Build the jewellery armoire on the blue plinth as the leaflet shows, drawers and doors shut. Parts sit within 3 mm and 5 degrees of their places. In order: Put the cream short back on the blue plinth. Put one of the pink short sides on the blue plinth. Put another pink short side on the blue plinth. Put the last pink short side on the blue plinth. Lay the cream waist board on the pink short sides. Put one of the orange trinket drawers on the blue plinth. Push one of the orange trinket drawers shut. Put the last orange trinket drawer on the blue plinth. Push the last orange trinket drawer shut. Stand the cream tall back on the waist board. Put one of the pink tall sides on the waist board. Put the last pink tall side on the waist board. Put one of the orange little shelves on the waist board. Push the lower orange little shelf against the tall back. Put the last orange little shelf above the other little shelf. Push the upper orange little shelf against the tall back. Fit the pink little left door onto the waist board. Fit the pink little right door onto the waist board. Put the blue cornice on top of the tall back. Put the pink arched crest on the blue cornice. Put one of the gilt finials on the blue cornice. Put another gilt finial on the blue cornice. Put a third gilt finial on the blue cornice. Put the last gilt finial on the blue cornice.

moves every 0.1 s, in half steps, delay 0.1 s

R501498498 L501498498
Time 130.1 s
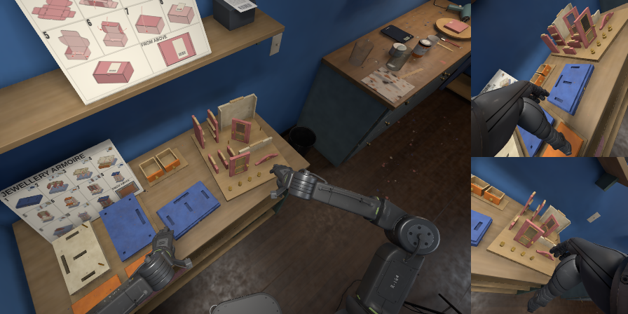C558 R545694341500600500478500598080t513490603i518589604m503590605r489590602l476588586e619651285 L452713289500600500522500403081t513510603i518411604m503410605r489410602l476412586e405673211

R501494498 L501494498
R501480498e499482502 L501480498e501482503
R502466496e499466502 L501466498e501466503
R502456496e499456502 L501456498e501454503
R503464497e499462502 L502462496e501460503
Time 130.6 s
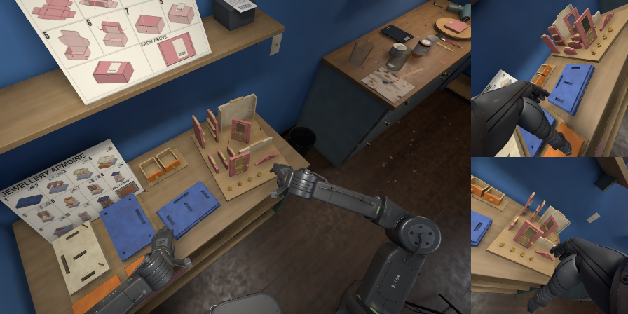C558 R544692341500600500478500598080t513490603i518589604m503590605r489590602l476588586e619649285 L452711289500600500522500403081t513510603i518411604m503410605r489410602l476412586e405671211

hold
hold
R501496498
hold
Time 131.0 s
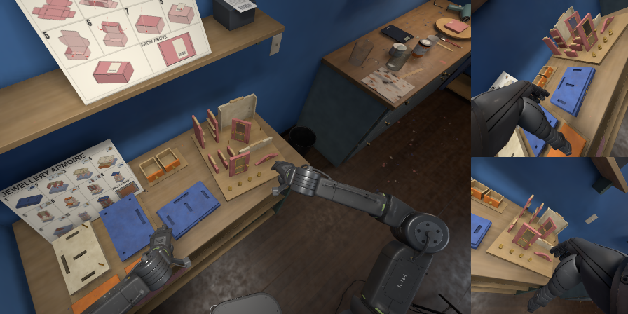C558 R545688341500600500478500598080t513490603i518589604m503590605r489590602l476588586e619644285 L452706289500600500522500403081t513510603i518411604m503410605r489410602l476412586e405666211

hold
hold
hold
B502499502
B508495512
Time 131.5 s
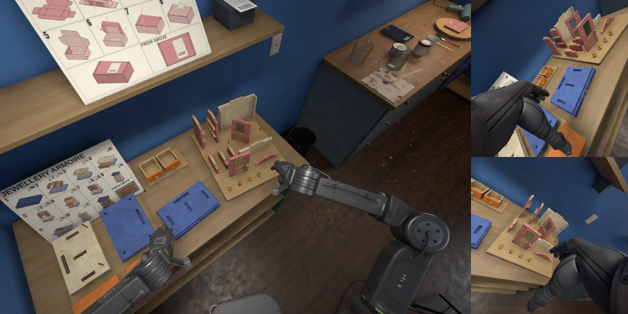C558 R545687341500600500478500598080t513490603i518589604m503590605r489590602l476588586e619644285 L452706289500600500522500403081t513510603i518411604m503410605r489410602l476412586e405666211

B518489528
B529482545
B538477558
B544474566
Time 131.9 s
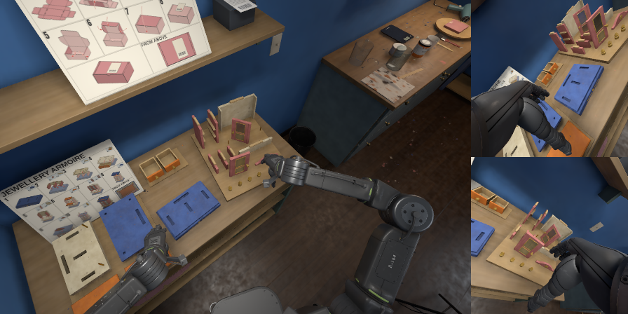C558 R534687350500600500469500595080t513490603i518589604m503590605r489590602l476588586e615644299 L447706289500600500531500405081t513510603i518411604m503410605r489410602l476412586e407666209

B547473571
B547474571
B544475567
B539478559
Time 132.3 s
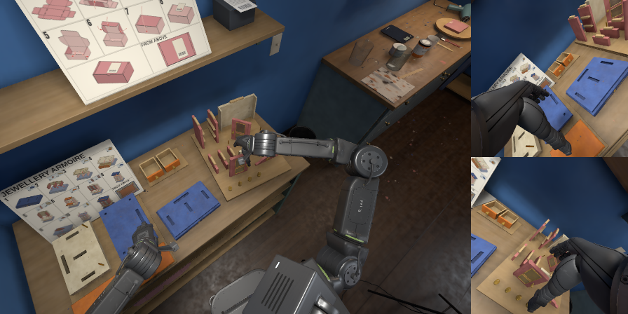C558 R510688370500600500450500587080t513490603i518589604m503590605r489590602l476588586e599644334 L437706293500600500550500413081t513510603i518411604m503410605r489410602l476412586e413666204

B530482547
B520488531
B509495514
hold
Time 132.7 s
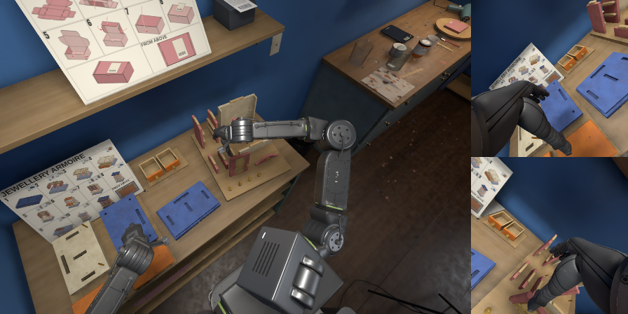C558 R493688378500600500440501580080t513490603i518589604m503590605r489590602l476588586e584644356 L430706293500600500560499420081t513510603i518411604m503410605r489410602l476412586e418666201

hold
hold
hold
hold
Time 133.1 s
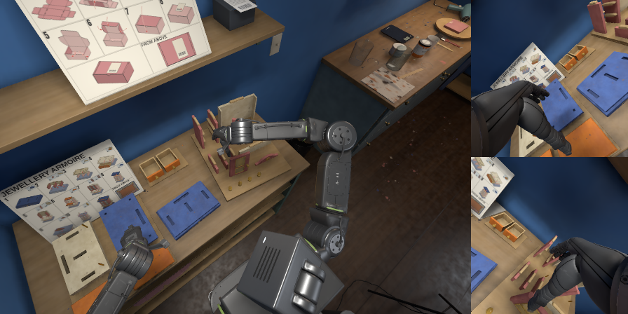C558 R493687376500600500440500580080t513490603i518589604m503590605r489590602l476588586e583644356 L430706291500600500560500420081t513510603i518411604m503410605r489410602l476412586e418666201

hold
hold
hold
hold
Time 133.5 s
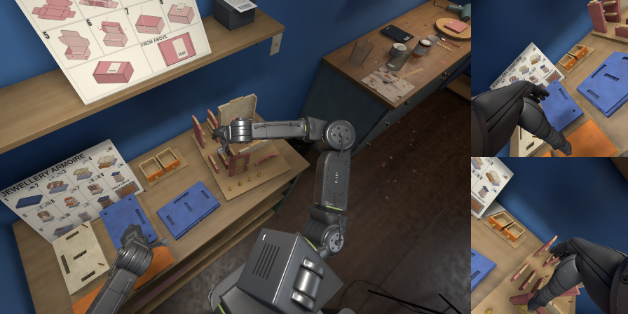C558 R493688377500600500440500580080t513490603i518589604m503590605r489590602l476588586e583644357 L430706292500600500560500420081t513510603i518411604m503410605r489410602l476412586e418666201

Rr500495501l500499500
Ri501500500m501500500r500472498l501485506
Ri502500500m502500500r501448478l504459500
Rr502454460l506448479
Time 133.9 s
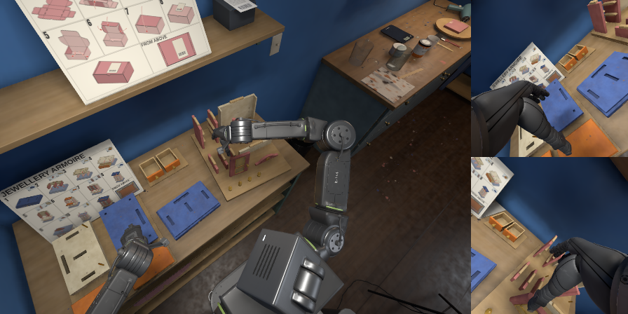C558 R493688377500600500440500580080t513490603i518589604m504590605r490571602l477578590e583644357 L430706292500600500560500420081t513510603i518411604m503410605r489410602l476412586e418666201

Rr501475459l504464462
Rr501494477l501486466
Rl500500484
Rr500500496l501500495
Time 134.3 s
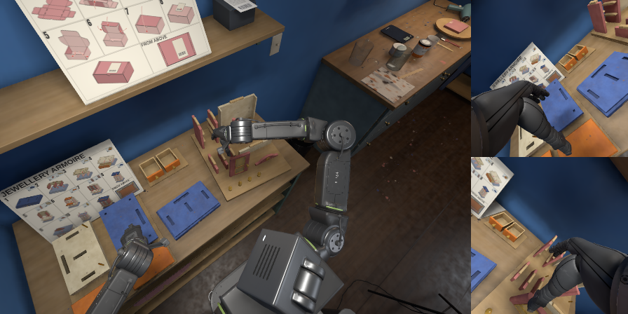C558 R493687377500600500440500580080t513489603i520589604m505590605r492534559l482532554e583644357 L430706292500600500560500420081t513510603i518411604m503410605r489410602l476412586e418666201

R514504502t500505501i500492501m500495500l501500497
R539510507500502500500t500510501i500487501m500489500
R570520515500504500500t500512501i500486501m500488500r500500499
R600530522500506500500t500513500i500489500m500488500
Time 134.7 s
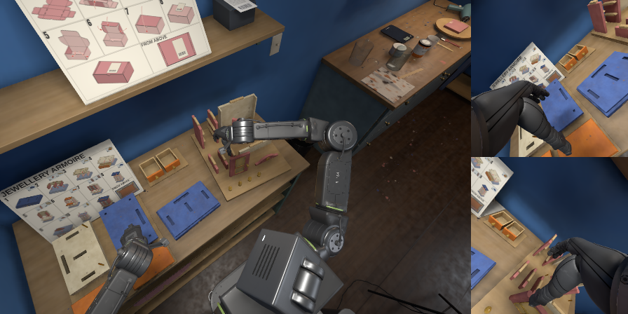C558 R495688378500600500440500580071t513497604i520578605m505582605r492534556l482533550e585645357 L429706292500600500560500420081t513510603i518411604m503410605r489410602l476412586e418666201

R616542529500508500500t500512500i500489500m500488500
R623552539500508500500t500512500i500490500m500488500e607560488
R618564550500508500500t500511500i500496500m500489500e600564484
R607572560500508500500t500504500i500495500m500495500
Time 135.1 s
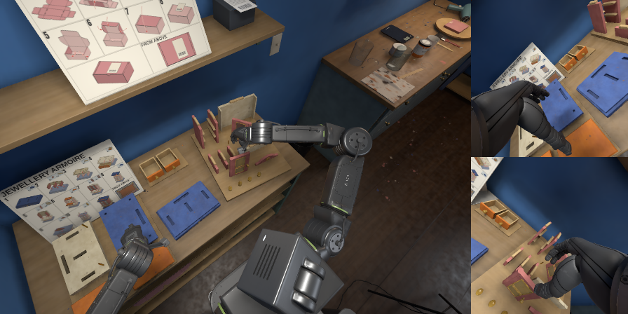C558 R513695383500600500444500583042t513511605i520565606m505567605r492534556l482533550e600652356 L430706292500600500560500420081t513510603i518411604m503410605r489410602l476412586e418666201

R593582571t500503500m500496500
R578590580501506498500t500502500
R561596588501506498500t501513497i500493498m500493498r500500498l500501499
R548598592501506498500t500501500i500499500m500499500r500500499l500501500
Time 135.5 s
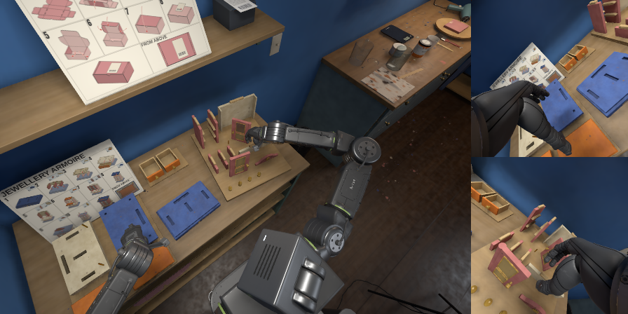C558 R527708394500600500446500584033t513516605i520561606m505562605r492534556l482533550e612662354 L430706292500600500560500420081t513510603i518411604m503410605r489410602l476412586e418666201

R536600594500506500500i500501500m500501500r500500501l500500501
R530602597502506501500t499495501m500503501r500500501
R526602596502506501500
R524598595503506499500i500501500
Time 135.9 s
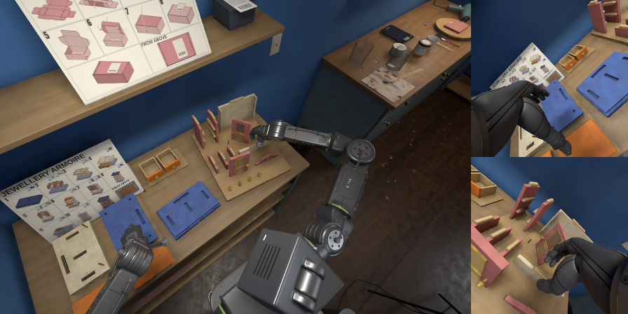C558 R532724409500600499449501586031t513517604i520561605m505561605r492534556l482533550e612668355 L430706292500600500560500420081t513510603i518411604m503410605r489410602l476412586e418666201

R523592583e462538524
R517582563502504501500
R510564540
R504540520
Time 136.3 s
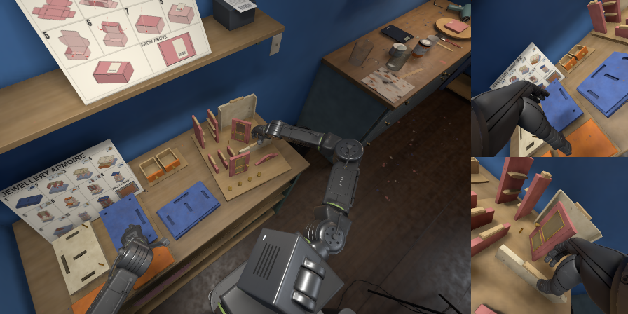C558 R536738422501600499451501587032t512517604i520562605m505561605r492534556l482533551e607673358 L430706292500600500560500420081t513510603i518411604m503410605r489410602l476412586e418666201

hold
hold
R500500500
hold
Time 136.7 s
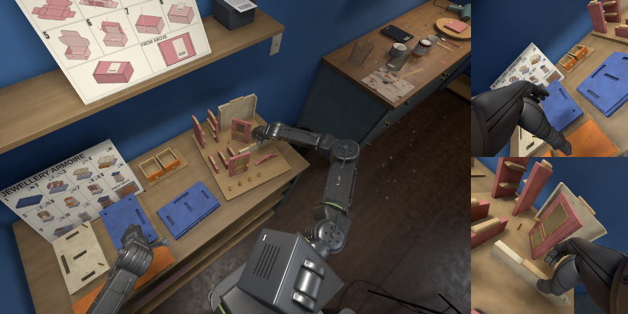C558 R536742424500600500451500587032t512517604i520562605m505561605r492534556l482533551e605675359 L430706292500600500560500420081t513510603i518411604m503410605r489410602l476412586e418666201

hold
R499518497t500505500i500495500m500495500
R499536497500502500500
R499550497t500505500i500495500m500495500
R498548499t500504500i500495500m500495500
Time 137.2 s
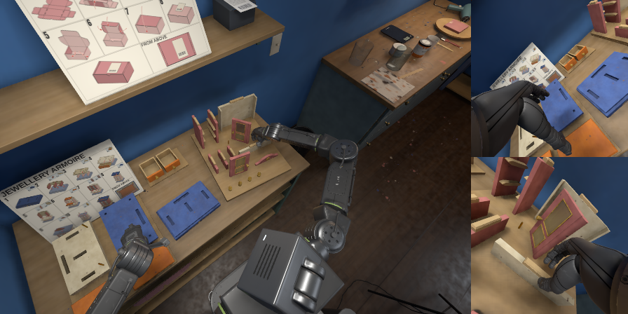C558 R536745424500600500452500588023t513521604i520557605m505557605r492534556l482533551e605676360 L430706292500600500560500420081t513510603i518411604m503410605r489410602l476412586e418666201

R501534498t500504500i500495500m500495500
R499518497t500504500i500495500m500495500
Rt500504500i500495500m500495500
Rt500504500i500495500m500495500
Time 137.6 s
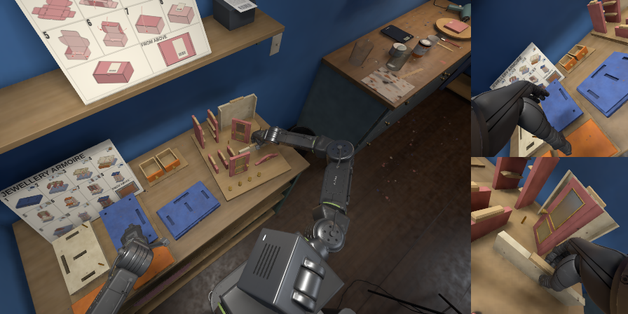C558 R536751424500600500452500588013t513526604i520552605m505551605r492534556l482533551e603678361 L430706292500600500560500420081t513510603i518411604m503410605r489410602l476412586e418666201

Rt500504500i500495500m500495500
Rt500501500i500497500m500499500
Rt501515495i499494497m500493496r500500499l500500499
Rt503528487i497488494m499487492r500500497l500500498
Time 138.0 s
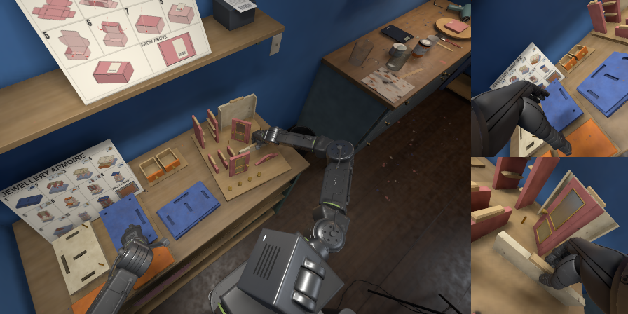C558 R536750424500600500452500588009t513526605i520548606m505549606r492534556l482533551e603678361 L430706292500600500560500420081t513510603i518411604m503410605r489410602l476412586e418666201

Rt505536479i496483491m499483489l501500498
Rt505535480l501500498
Ri495482492m499483490r500500498l501500498
Ri492484492r500500498
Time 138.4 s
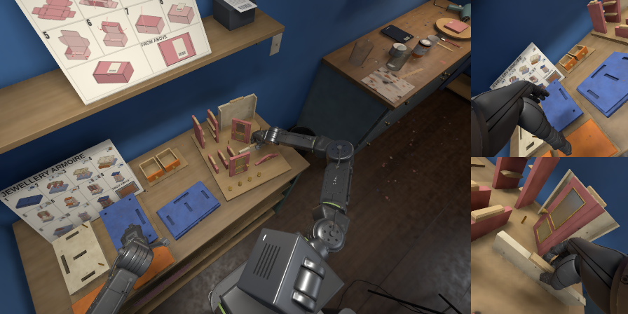C558 R536751424500600500452500588005t513528604i525546605m504547604r492533553l482533548e603678361 L430706292500600500560500420081t513510603i518411604m503410605r489410602l476412586e418666201

Rm499484491r500500498l500500498
hold
Ri500482491r500500498l500500498
hold
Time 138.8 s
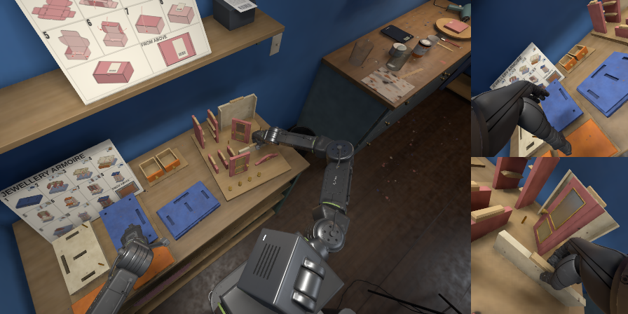C558 R536751424500600500452500588006t513529604i515547605m506547605r492533551l482533546e603678361 L430706292500600500560500420081t513510603i518411604m503410605r489410602l476412586e418666201

hold
Ri498483492r500501498l500501498
Rl501499501
hold
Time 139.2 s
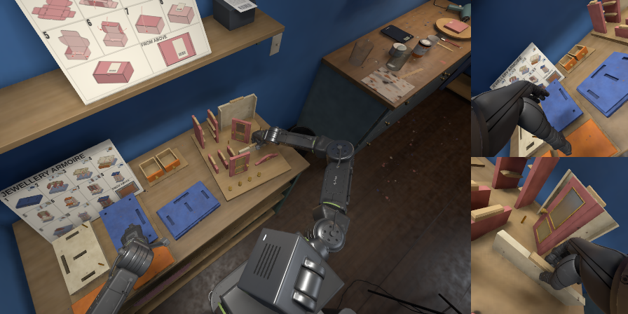C558 R536751424500600500452500588005t514529604i522547605m507547605r492534549l482533544e603678361 L430706292500600500560500420081t513510603i518411604m503410605r489410602l476412586e418666201

Ri492482491
hold
hold
Rt505535480i495482491m497484491
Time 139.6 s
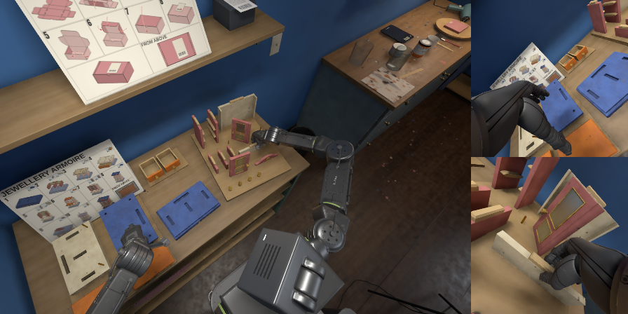C558 R536751424500600500452500588006t513529604i520547605m507547605r492534548l483532545e603678361 L430706292500600500560500420081t513510603i518411604m503410605r489410602l476412586e418666201

hold
hold
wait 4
R502496496
hold
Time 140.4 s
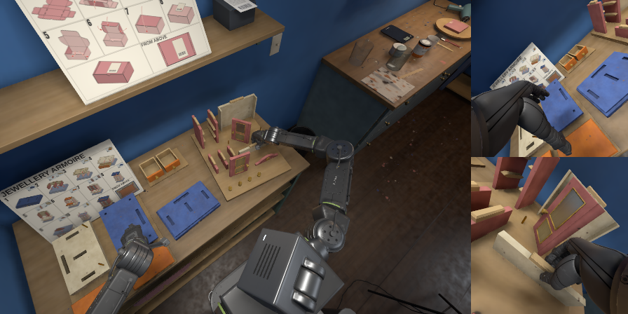C558 R536751424500600500452500588006t513529604i520547605m505547605r492534548l483532546e603678361 L430706292500600500560500420081t513510603i518411604m503410605r489410602l476412586e418666201

hold
hold
R502476496
R505454494
R513424482
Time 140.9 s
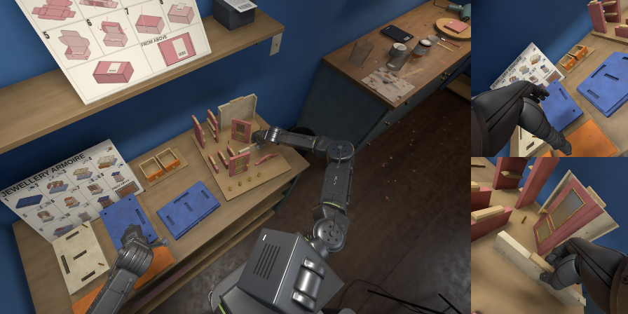C558 R536750424500600500452500588006t513529604i520547605m505547605r492534548l483532546e603678360 L430706292500600500560500420081t513510603i518411604m503410605r489410602l476412586e418666201

R515404467e541472479
R496392452502506501500e533470482
R466392440502510501500e510466492
R428404436504516502500e477464507
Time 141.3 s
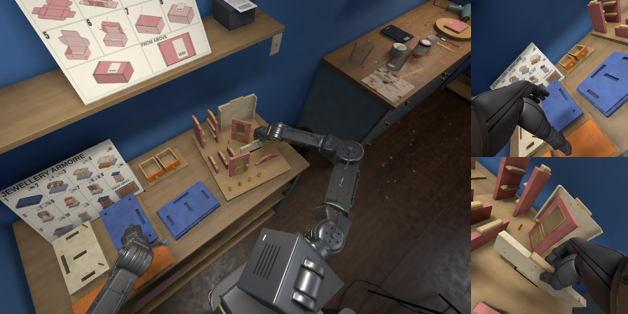C558 R537737420500600500453500588006t513529604i520547605m505547605r492534548l483532546e609675358 L430706292500600500560500420081t513510603i518411604m503410605r489410602l476412586e418666201

R401418437504520502500e447460520
R385430438503522503500e421456528
R376436439503522503500
R374444440503522503500
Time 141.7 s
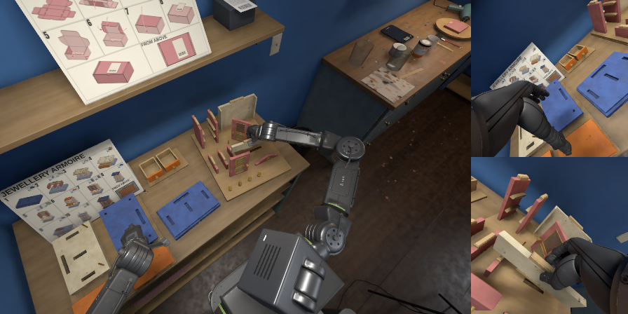C558 R524724411499600502461498592006t513529604i520547605m505547605r492534548l483532546e604669359 L430706292500600500560500420081t513510603i518411604m503410605r489410602l476412586e418666201

R373450437503518503500
R371464436e381464515
R370478433502504501500e377472509
R371500432500492500500e379480504
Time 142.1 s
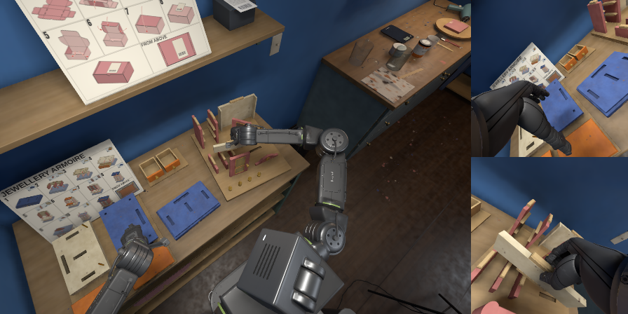C558 R504716402497600504471496596006t513529604i520547605m505547605r492534548l483532546e587663363 L430706292500600500560500420081t513510603i518411604m503410605r489410602l476412586e418666201

R374518429496482498500
R380534427495472497500
R385544420495468497500
R390550414496468498500
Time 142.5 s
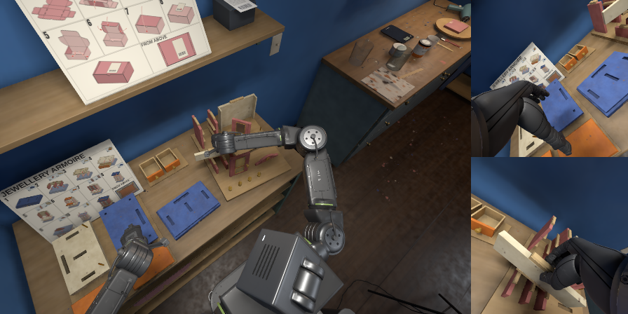C558 R484717391499600502465497594006t513529604i520547605m505547605r492534548l483532546e569661364 L430706292500600500560500420081t513510603i518411604m503410605r489410602l476412586e418666201

R398552407496470498500e403522486
R406552399498472499500e407522481
R411550393497474501500e409524478
R415548388497476501500e413524473
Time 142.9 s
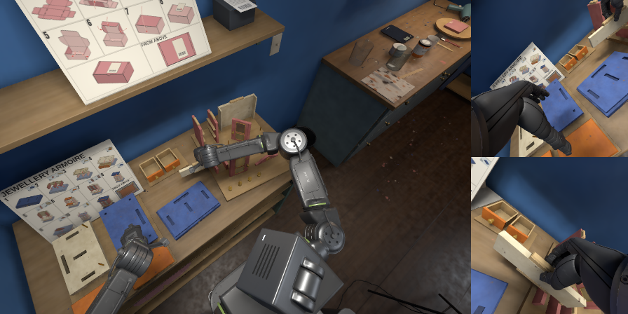C558 R467726378500600500450500587006t513529604i520547605m505547605r492534548l483532546e554664362 L430706292500600500560500420081t513510603i518411604m503410605r489410602l476412586e418666201

R418548387497478501500
R423546390499480502500
R430544399499482502500
R446544420499486502500
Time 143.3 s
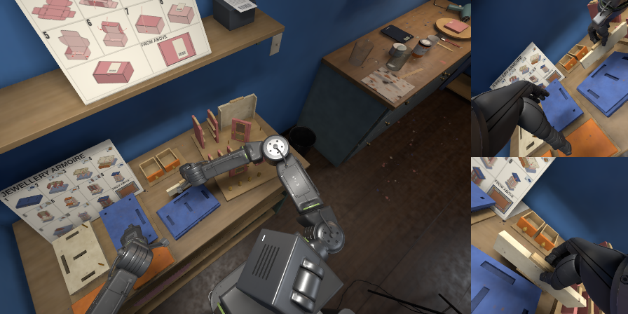C558 R454733360500600499440501580006t513529604i520547605m505547605r492534548l483532546e540668358 L429706292500600500560500420081t513510603i518411604m503410605r489410602l476412586e418666201

R465542447499490502500
R485532471
hold
hold
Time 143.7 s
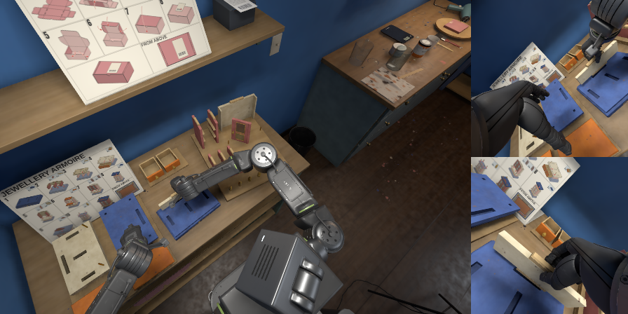C558 R446740350500600499435501576006t513529604i520547605m505547605r492534548l483532546e532673354 L429706292500600500560500420081t513510603i518411604m503410605r489410602l476412586e418666201

hold
hold
hold
R503498499
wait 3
R504500502
R505502504503498503500e500496500
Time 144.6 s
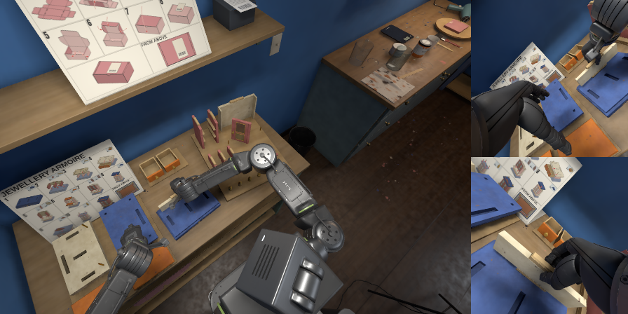C558 R446741350500600499435501576006t513529604i520547605m505547605r492534548l483532546e532674354 L429706292500600500560500420081t513510603i518411604m503410605r489410602l476412586e418666201

R504506506503496503500
R503506503
R504510502
R504510500
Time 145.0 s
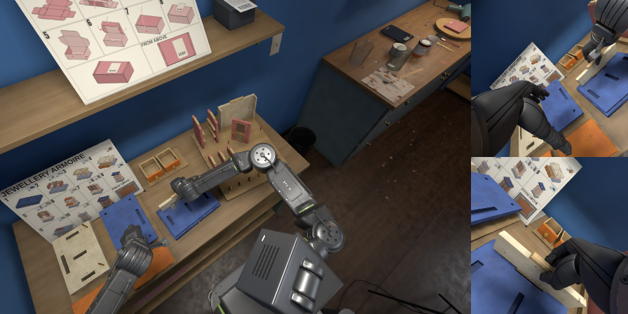C558 R446742350498600500433499575006t513529604i520547605m505547605r492534548l483532546e532673354 L429706292500600500560500420081t513510603i518411604m503410605r489410602l476412586e418666201

R503510499
R503510499
R503510499
R504512500
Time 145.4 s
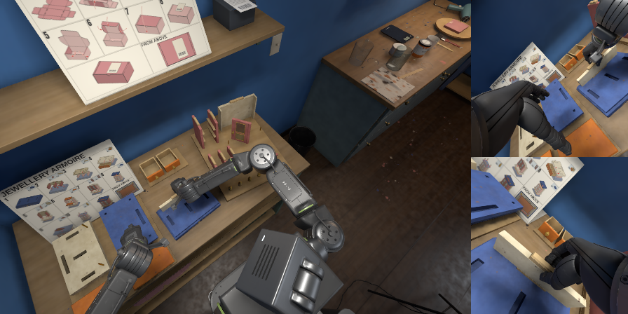C558 R446744350498600500433499574006t513529604i520547605m505547605r492534548l483532546e532675354 L429706292500600500560500420081t513510603i518411604m503410605r489410602l476412586e418666201

hold
hold
R503502499
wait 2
Rt504527487i497486494m499488494
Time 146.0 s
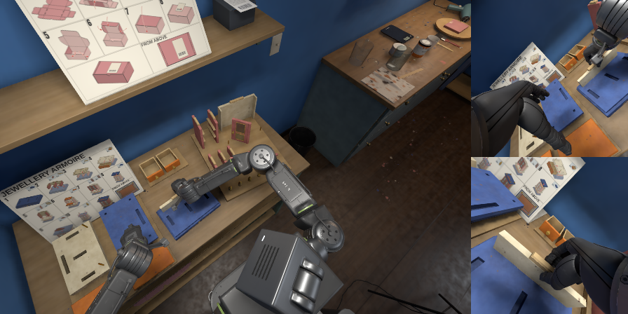C558 R446745350498600500433499574006t513529604i520547605m505547605r492534548l483532546e532676354 L430706292500600500560500420081t513510603i518411604m503410605r489410602l476412586e418666201

Rt501510497i499495498m500496498
Rt500499500i500501500m500501500
Rt500499500
Rt500498500i500501500m500501500
Rt500498500i500502500m500502500
Rt500495500i500506500m500506500r500500501l500500501
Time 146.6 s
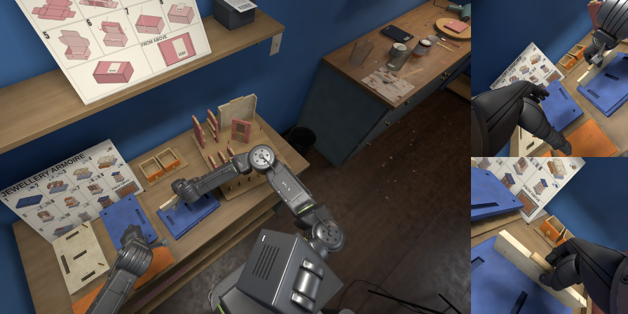C558 R446746350498600500433499574010t513526604i520549605m506549605r492534548l483532546e532676354 L429706292500600500560500420081t513510603i518411604m503410605r489410602l476412586e418666201

Rt500491500i500511500m500511500r500500503
Ri500510500m500510500l500500502
Rr499501504
hold
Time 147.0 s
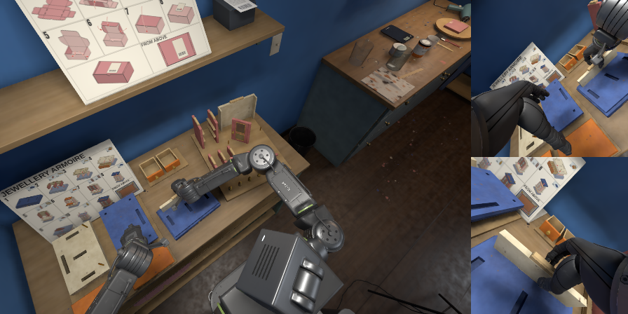C558 R446746350498600500433499574028t513519604i520559605m506559605r492534551l482532547e531676354 L429706292500600500560500420081t513510603i518411604m503410605r489410602l476412586e418666201

Rr500501503l500500501
R504494502r500500502l500500501
R505470503
R508444506499496502500l500500501
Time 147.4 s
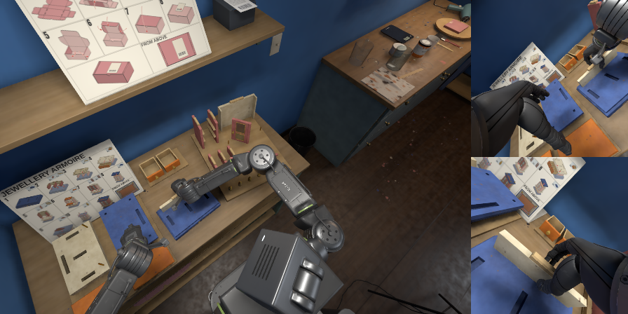C558 R446746350498600500433499574032t513517604i520561605m506561605r492535554l482532548e532676354 L429706292500600500560500420081t513510603i518411604m503410605r489410602l476412586e418666201

R519434520500482500500r500499501
R533442539500466500500l500501501e557466529
R542454552500454500500e576472535
R548460559500450500500e579478534
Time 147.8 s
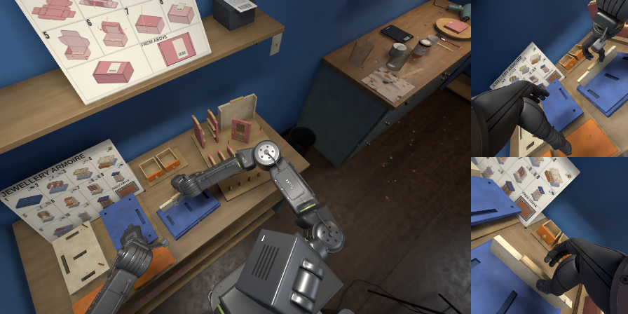C558 R448738353498600500428499569032t513517604i520561605m506561605r492534555l482532549e536671356 L429706292500600500560500420081t513510603i518411604m503410605r489410602l476412586e418666201

R549464560502448501500e581482531
R551466561502448501500e578490527
R551470561500446500500
R550476563500446500500
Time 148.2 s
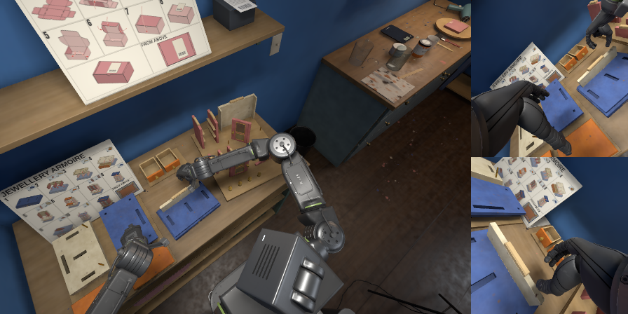C558 R455732362498600500412499547032t513517604i520561605m506561605r492534555l482533550e549668361 L430706292500600500560500420081t513510603i518411604m503410605r489410602l476412586e418666201

R550484563500446500500
R550492563502446501500
R550500563502446501500
R548508562502446501500
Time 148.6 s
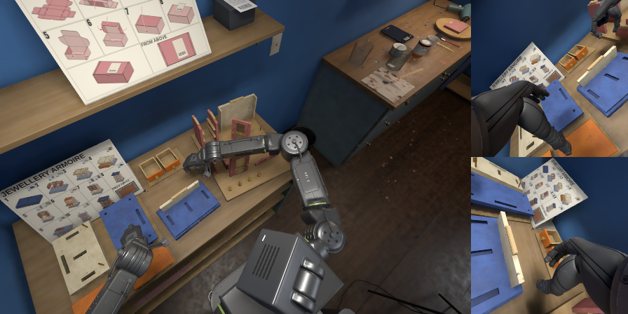C558 R463729372499600499402499520032t513517604i520561605m506561605r492534555l482533550e559670364 L430706292500600500560500420081t513510603i518411604m503410605r489410602l476412586e418666201

R548516562501446498500
R549524560501446498500
R551528561501446498500
R551532561502446501500
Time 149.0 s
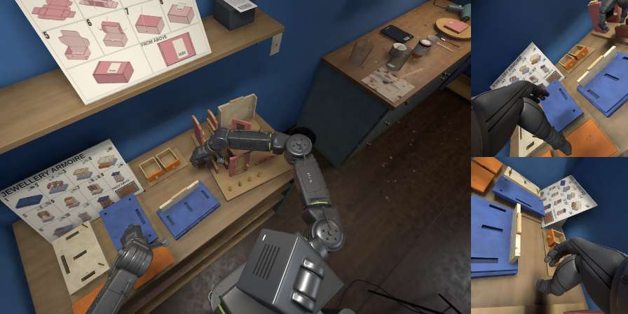C558 R470731382500600500400500492032t513517604i520561605m506561605r492534555l482533550e564678366 L430706292500600500560500420081t513510603i518411604m503410605r489410602l476412586e418666201

R549532560502448501500
R547534557502450501500
R537538544502458501500
R528540530500470500500
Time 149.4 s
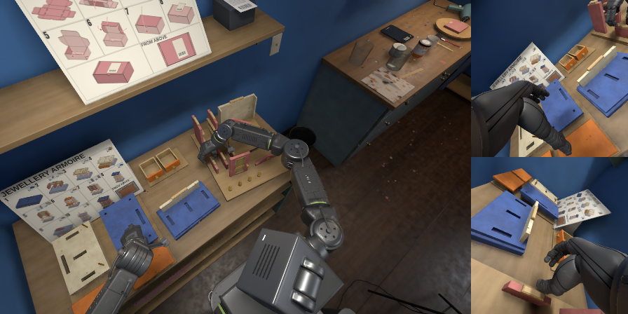C558 R477736392500600500406500465032t513517604i520561605m506561605r492534555l482533550e562686365 L430706292500600500560500420081t513510603i518411604m503410605r489410602l476412586e418666201

R518532517500482500500
hold
hold
R503500499
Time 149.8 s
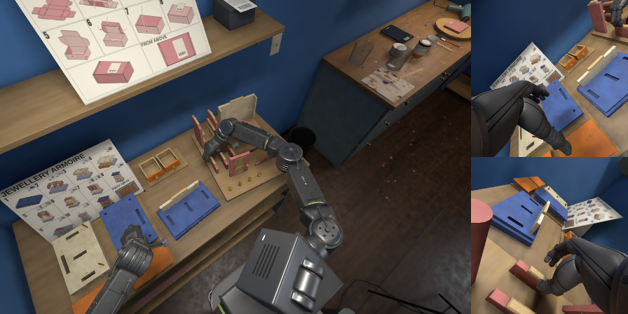C558 R481742396500600500412500453032t513517604i520561605m506561605r492534555l482533550e558689364 L430706292500600500560500420081t513510603i518411604m503410605r489410602l476412586e418666201

hold
hold
R501518498t500503500i500497500m500497500e490502498
R503538499t500505500i500495500m500495500
R503552499503500499500i500495500m500495500
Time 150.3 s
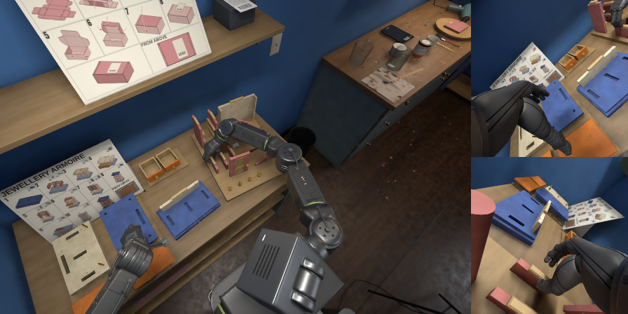C558 R481743396500600500412500452029t513518604i520560605m506560605r492534555l482533550e558690364 L430706292500600500560500420081t513510603i518411604m503410605r489410602l476412586e418666201

R503550499t500504500i500495500m500495500
R503536499t500504500i500495500m500495500
R503520497500500500500i500495500m500495500
Rt499504500i500495500m500495500
